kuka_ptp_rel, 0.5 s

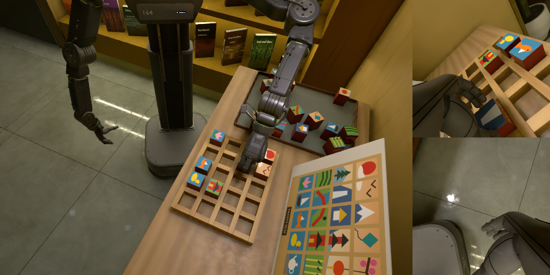R joints 5 32 -57 28 106 -33 11, 180 -331 549, -40 68 -61, 43 -45 -78, 81, tips 13 -10 103, 18 89 104, 3 90 105, -11 90 102, -24 88 86. L joints 81 47 -108 79 85 -27 7, 610 228 928, -1 -2 -100, -86 50 0, 44, tips 13 -11 105, 20 -68 105, 5 -68 106, -9 -36 47, -18 -35 43. Torso joints 815. Base. Camera 992 21 1608, -58 10 -81, 12 99 4

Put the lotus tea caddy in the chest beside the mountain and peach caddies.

R: PTP_REL {A1 -0.04, A2 0.11, A3 -0.10, A4 0.25, A5 -0.09, A6 0.07, A7 0.25}
L: PTP_REL {A1 -1.12, A2 14.57, A3 5.11, A4 7.55, A5 18.11, A6 -5.53, A7 -33.43}
L: GRIP(52.5)
L: SET_thumb({thumb_x 0.0, thumb_y 3.3, thumb_z 0.0})
L: SET_index({index_x 0.0, index_y -3.1, index_z 0.0})
L: SET_middle({middle_x 0.0, middle_y -4.1, middle_z 0.0})
L: SET_ring({ring_x 0.2, ring_y 2.4, ring_z 6.5})
L: SET_little({little_x -0.6, little_y 1.3, little_z 5.0})
